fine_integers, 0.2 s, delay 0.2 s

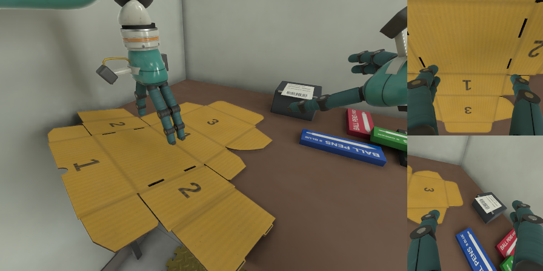R 564 -136 925, 85 40 -35, 53 -72 45, 126, tips 0 -75 145, 12 74 147, -12 74 147. L 498 197 840, 2 -1 -100, 57 82 1, 126, tips 0 75 145, 12 -74 147, -12 -74 147. Base. Head 13 34. Camera 193 20 1029, 81 19 -56, 23 -97 0
56407,-13562,92504,22733,11621,17610,12610,0,-7524,14542,1152,7448,14683,-1152,7358,14675,49797,19693,84038,9261,29800,20,12610,0,7524,14541,1151,-7412,14651,-1152,-7367,14659,0,0,0,2276,5921

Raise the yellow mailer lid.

56234,-13500,92155,23070,11661,17376,12610,0,-7514,14548,1152,7439,14689,-1152,7369,14640,49321,19675,83929,9319,29986,0,12610,0,7522,14544,1151,-7401,14659,-1152,-7311,14716,2,10,4,2269,5920
